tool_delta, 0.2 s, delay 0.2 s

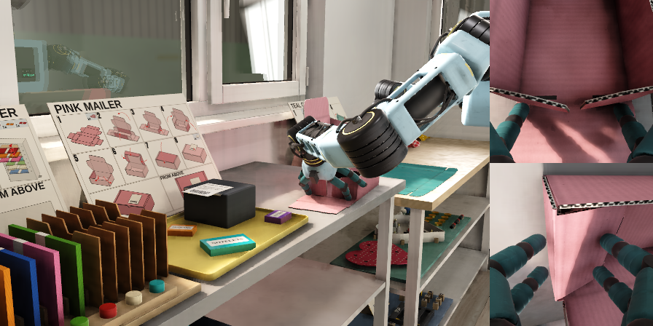R 326 282 1466, -40 91 -8, -39 -25 -89, 50, tips 19 -31 131, 19 35 132, -19 30 131, -19 -32 131. L 217 315 1297, 36 71 61, 86 0 -50, 112, tips 18 85 120, 19 -83 122, -19 -53 132, -19 54 132. Base. Camera 344, 0 19 98, 100 0 0

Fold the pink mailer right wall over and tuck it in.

R507489516531494500497t500500500i500497500m500500500r500501500 L495501507500499500500t500498501i500503502m500505501r500495501 B500500500
